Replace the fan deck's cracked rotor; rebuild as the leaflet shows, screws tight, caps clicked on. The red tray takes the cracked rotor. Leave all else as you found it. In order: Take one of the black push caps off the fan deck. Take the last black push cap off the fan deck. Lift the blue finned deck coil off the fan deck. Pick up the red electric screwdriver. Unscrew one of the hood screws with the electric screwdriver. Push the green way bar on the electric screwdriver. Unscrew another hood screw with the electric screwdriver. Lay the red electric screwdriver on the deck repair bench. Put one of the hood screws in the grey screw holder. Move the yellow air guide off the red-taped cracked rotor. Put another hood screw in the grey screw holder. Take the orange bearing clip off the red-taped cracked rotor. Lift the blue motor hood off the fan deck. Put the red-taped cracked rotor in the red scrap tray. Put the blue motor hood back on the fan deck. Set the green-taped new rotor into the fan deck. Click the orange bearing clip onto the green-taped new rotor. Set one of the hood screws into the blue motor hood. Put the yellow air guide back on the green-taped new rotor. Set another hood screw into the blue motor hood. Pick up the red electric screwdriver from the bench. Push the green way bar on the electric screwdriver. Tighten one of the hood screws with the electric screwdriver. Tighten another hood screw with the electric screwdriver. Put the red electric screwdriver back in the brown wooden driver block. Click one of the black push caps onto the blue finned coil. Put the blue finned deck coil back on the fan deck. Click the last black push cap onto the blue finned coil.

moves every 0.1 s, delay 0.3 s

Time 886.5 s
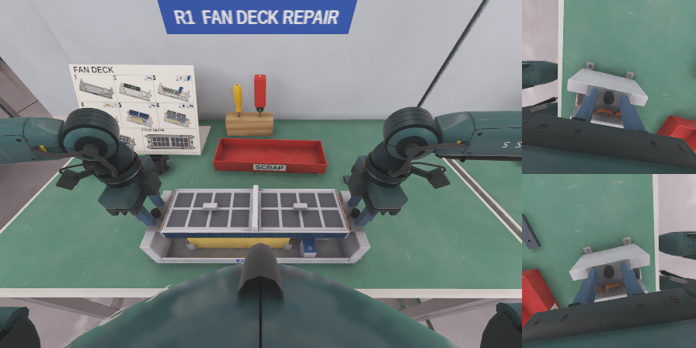C547 R553597309500600499501499400041e620523280 L439598309500600500500500600040e375528272 E500547

hold
R500500500500500500500
hold
hold
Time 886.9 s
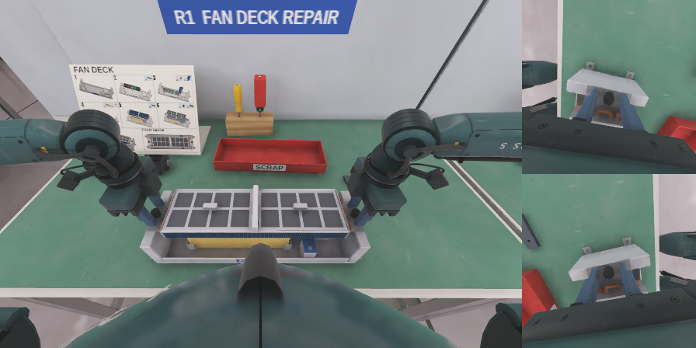C547 R553597309501600499501499400027e620523280 L439599309500600500500500600030e375528272 E500547

hold
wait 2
R500496499 L500496500
R500492500 L500492500
R500484500 L500485500e499492497
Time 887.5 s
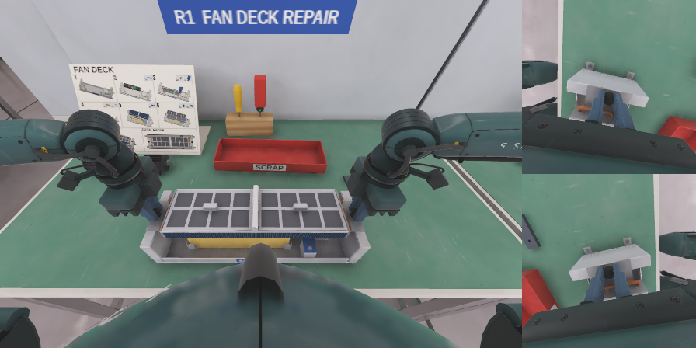C547 R553597309500600500501500400017e620523280 L439599309500600499500501600017e375528272 E500547

R501482500 L499483499
R506487497 L496486496
R513495492 L491492492
R522505486 L484501486
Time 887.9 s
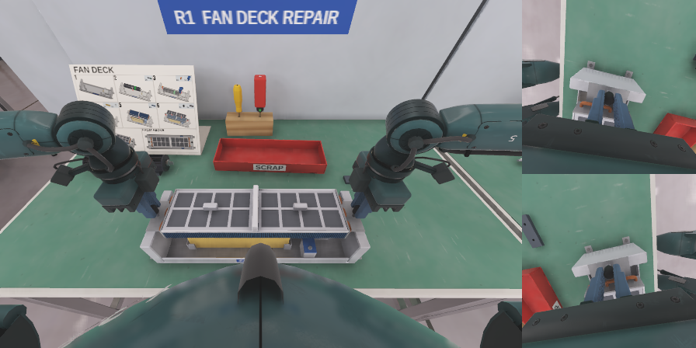C547 R554591309500600500501500400017e620521278 L439593309500600500500500600017e375525271 E500547

R530515482 L477509481
R535524478 L472516477
R536530476 L469520475
R532536479 L469525475500500501500
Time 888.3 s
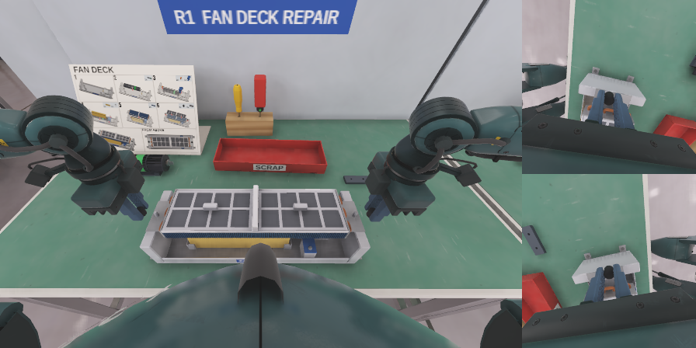C547 R563593304500600500501500400017e627526267 L432593304500600500500500600017e370529261 E500547

R526541483 L471529477
R516539490 L476533481
R508534495 L482536486
R503525499 L489534492
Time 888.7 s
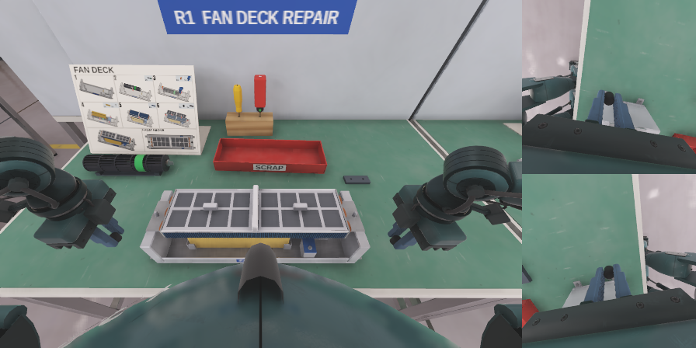C547 R577609295500600500501500400017e634536250 L419603293500600500500500600017e365538241 E500547

R501517500 L495529497
R500510500 L498522499
R500507500 L499515500
L500510500
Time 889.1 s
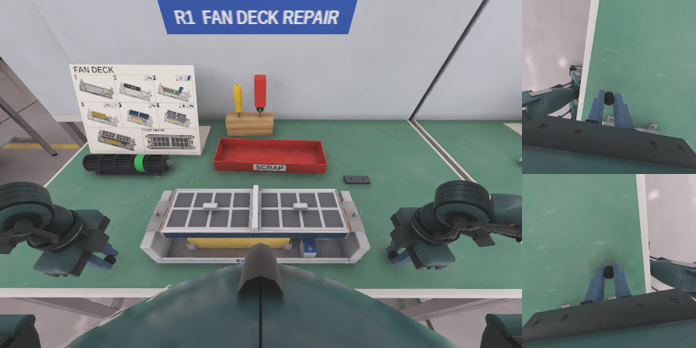C547 R579621294500600500501500400017e634538251 L414619288500600499500501600017e365540236 E500547

L501507501
hold
hold
R500502500 L500502500
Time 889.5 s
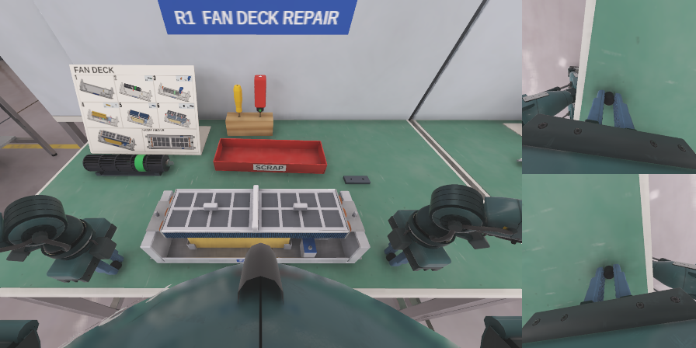C547 R579621294500600500501500400017e633538252 L413623288500600499500501600017e365540238 E500547

R500501500500500500523 L500500500500499500523
R500500500
hold
hold
hold
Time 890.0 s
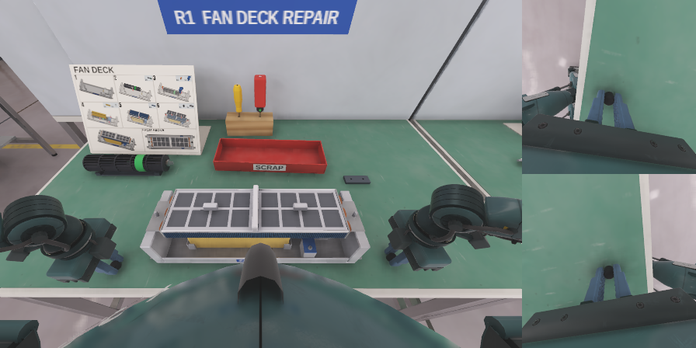C547 R579621294500600500501500400022e634538251 L413623288500600499500501600026e365540237 E500547

hold
hold
hold
hold
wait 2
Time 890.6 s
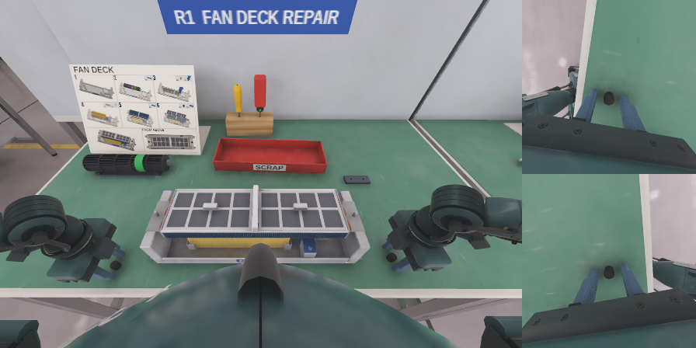C547 R579621294500600500501500400040e633538251 L413623288500600499499501600040e365540237 E500547

hold
L500499500
R500497500 L500496500
R500493500 L500492500
R500486500 L500486500
R500478500 L500481501500501501500
R497467501500498500500 L498481505501505503500
R492458502500496500500 L497482511502510505500
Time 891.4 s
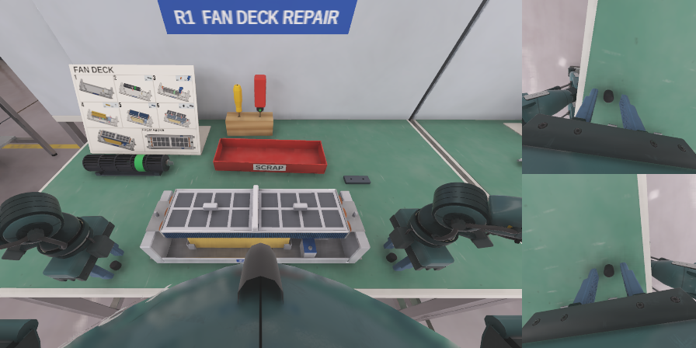C547 R579618294500600500500500400040e634538250 L413619288500600499499501600040e365540236 E500547

R483455503499491500500 L495483519504517507500
R474457505499486500494 L494482526506522510500
R464463507500481500500 L493482529507524512500
R457470509500477500500 L493482530507525512530
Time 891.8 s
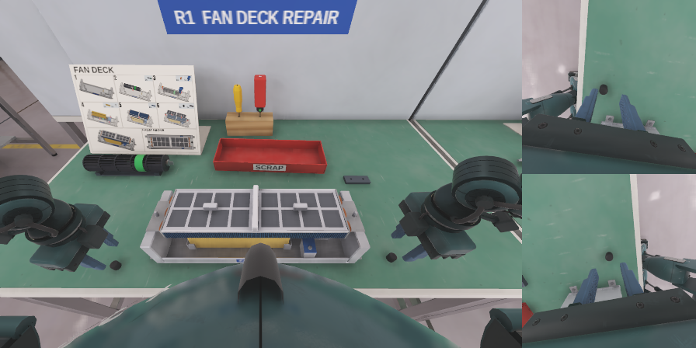C547 R575601295500600500508500400040e634536249 L412611293493600503515498599040e365539238 E500547

R453476509499474500500 L493483531508525512500
R451480510500473500500 L494483532508525512500
R449484510500473501500 L494483531507525512500
R449488510500473501500e459481547 L494484530507524512500
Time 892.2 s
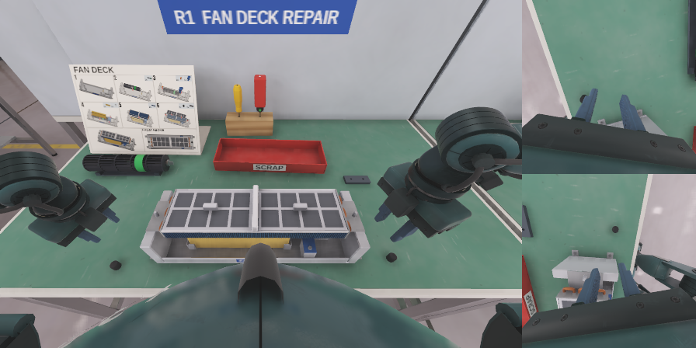C547 R555586298501600500545499411034e627526269 L409602308479595521555493583054e366537245 E500547

R449491510500472500500e456483543 L496486526507521510500
R449492510500472500500e455487538 L497489521506517508500
R448493509500472501500e452492534 L497492514504512506500
R448493510500472501500e452494529 L498495509502507504500
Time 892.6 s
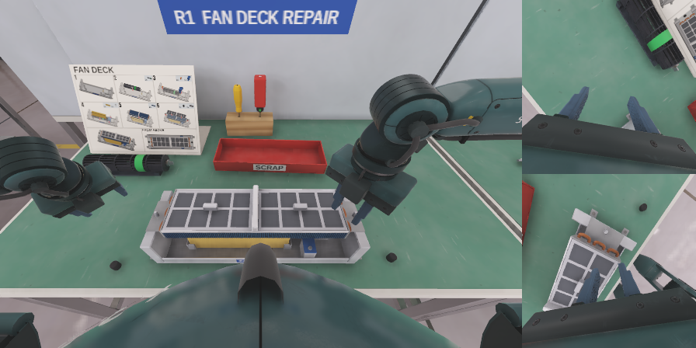C547 R535581302501600500574499433034e609517290 L407596319475590536579497562070e366536248 E500547

R449495510500472500500
R451497509500473500500
R457499508500476501500
R466502507500481501500
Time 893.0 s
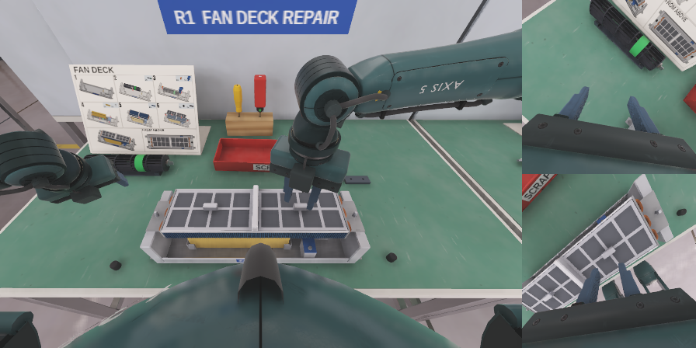C547 R513578306501600500595499470034e587514304 L406594324474587543586500551070e366536248 E500547

R478505505501488501500
R489506503501494500500
R496504501500498500500
hold
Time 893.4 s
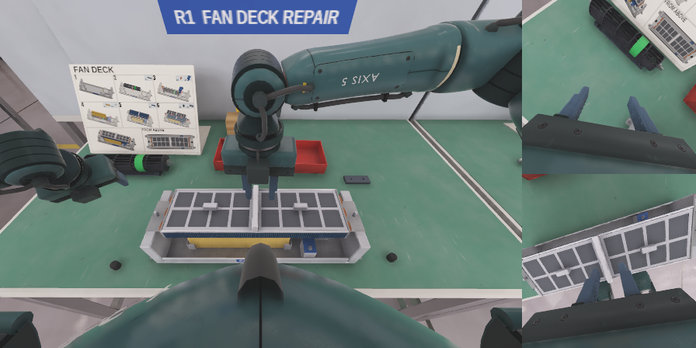C547 R497579308500600500600500499034e572516309 L406594324474587543586500551070e366536248 E500547

hold
hold
hold
hold
hold
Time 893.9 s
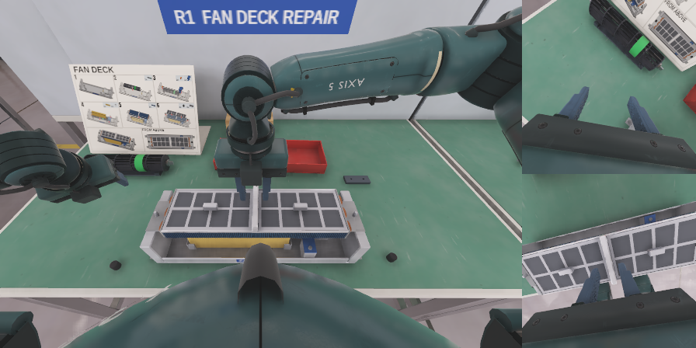C547 R496580309500600500600500501034e571517310 L406594324474587543586500552070e366536248 E500547

R501503501
R501507501
R501512500
R501515500
R501517500
R500517500
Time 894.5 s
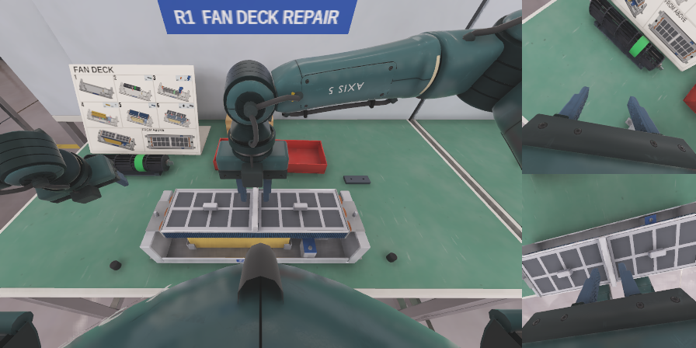C547 R497584309500600500600500500034e571519310 L406594324474587543586500552070e366536248 E500547

R499513500
R500508500
R500504500
hold
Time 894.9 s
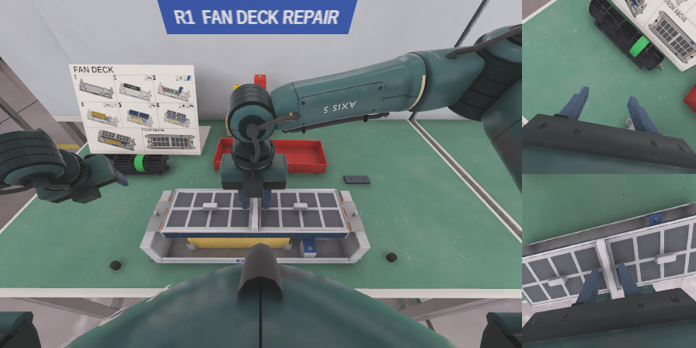C547 R497589309500600500600500500034e571522311 L406594324474587543586500552070e366536248 E500547

R500500500
R500499500500500501466
hold
R500500500
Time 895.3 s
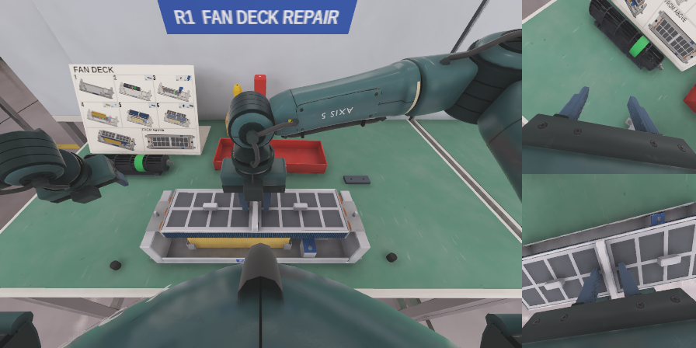C547 R497591309500600500600500500034e571523311 L406594324474587543586500552070e366536248 E500547

hold
hold
hold
hold
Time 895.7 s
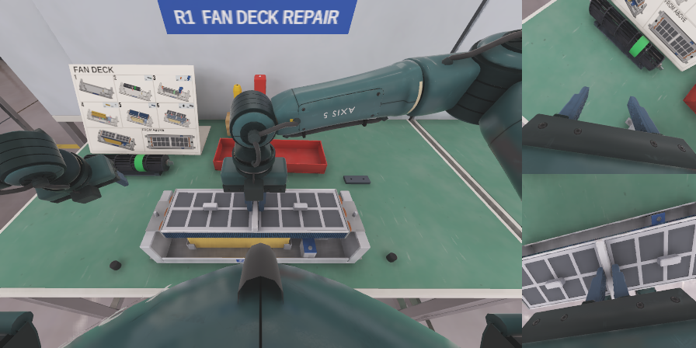C547 R496590309499600500600501500012e571523311 L406594324474587543586500552070e366536248 E500547

hold
R501498500
R501494500e500494499
R500487500e501490498
R500480502
R500478508
R500479517
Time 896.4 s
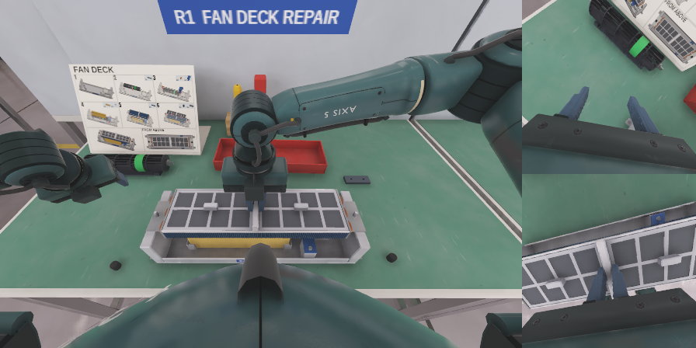C547 R497588309500600500600500500012e571521311 L406594324474587543586500552070e366536248 E500547

R499486530
R499495541 L500500500
R500501547
R500504548501500500500
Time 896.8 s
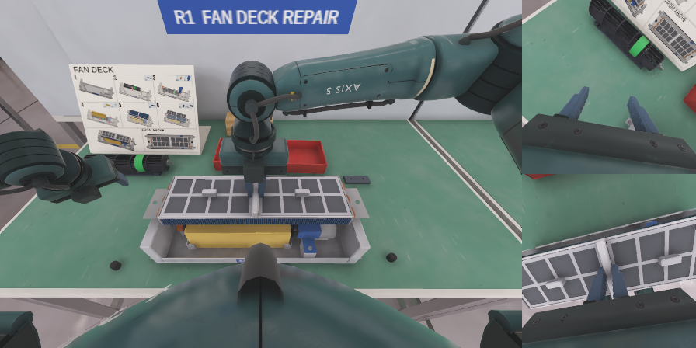C547 R497582317500600500600500501012e571519310 L406594324474587543586500552070e366536248 E500547

R500511546
R500520540
R500531528
R500538515e489519504
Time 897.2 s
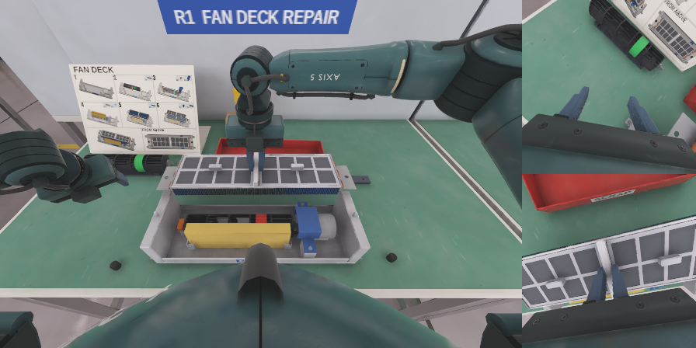C547 R496585337500600500600500501012e567524312 L406594324474587543586500552070e366536248 E500547

R500537505e492517503
R500530501
R500524499
R500519499500500499500
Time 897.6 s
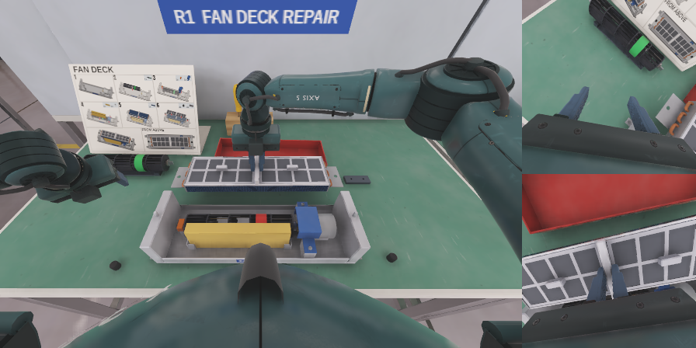C548 R496601345499600500600501501012e563532313 L406594324474587543586500552070e366536248 E500547

R500516499
R500513500
R500508500
R500504499
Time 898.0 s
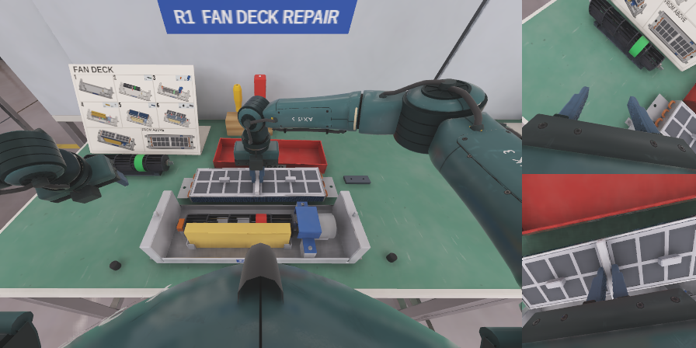C548 R496612345500600500600500501012e562538313 L406594324474587543586500552070e366536248 E500547

R500501499
hold
hold
R500499500
R500501500500500500522
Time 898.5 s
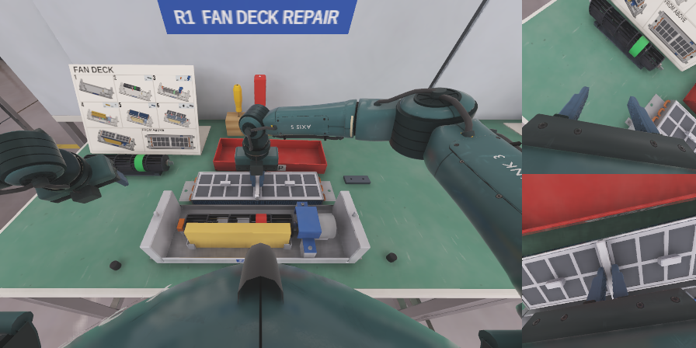C547 R496614346499600500600501501012e562540313 L406594324474587543586500552070e366536248 E500547

R501500500
R501500500
hold
hold
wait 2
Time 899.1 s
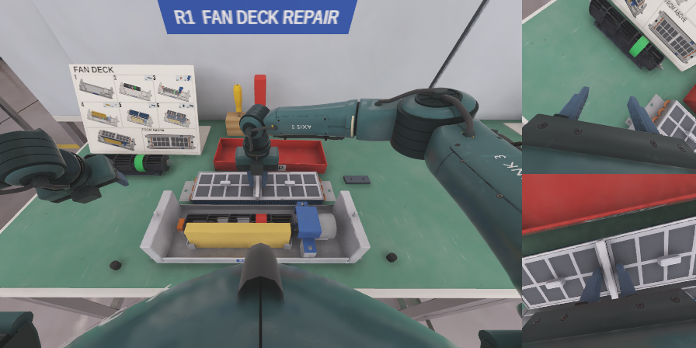C547 R496614346499600500600501501034e562540313 L406594324474587543586500552070e366536248 E500547

R500496500
R500492500
R500485500
R501479500500501500500
R508476497500505500500
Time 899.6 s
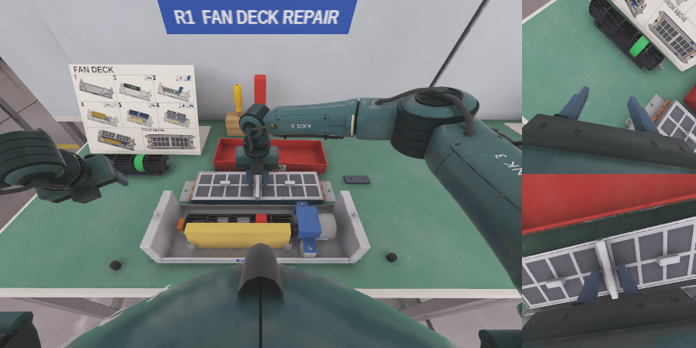C547 R496612346499600500600501501034e562539313 L406594324474587543586500552070e366536248 E500547

R517476492500510500500
R529478486500516500500
R538479481500522500500
R543482477499526500500
